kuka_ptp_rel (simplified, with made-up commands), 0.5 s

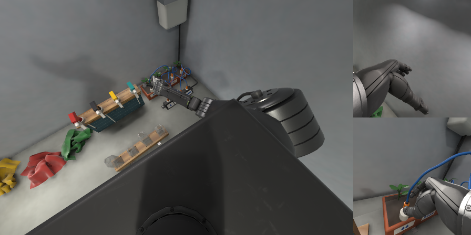R joints 24 16 -32 67 -17 -39 94, 644 -190 137, 44 30 -84, 75 -65 16, 15, tips 13 20 104, 13 58 105, 5 37 62, -8 34 55, -18 33 50. L joints 47 94 -6 143 61 -68 138, 435 282 710, 77 -56 -31, -60 -80 -3, 81, tips 13 10 103, 18 -89 104, 3 -89 105, -11 -90 102, -24 -88 86. Torso joints 915. Base. Head -34 66. Camera 102 -32 782, 34 -23 -91, -56 -83 0

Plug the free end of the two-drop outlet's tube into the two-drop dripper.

R: PTP_REL {A1 7.81, A2 2.43, A3 -5.80, A4 -3.17, A5 19.85, A6 -7.64, A7 -19.75}
R: GRIP(14.8)
L: PTP_REL {A1 0.16, A2 0.18, A3 -0.14, A4 0.04, A5 0.08, A6 0.12, A7 0.08}
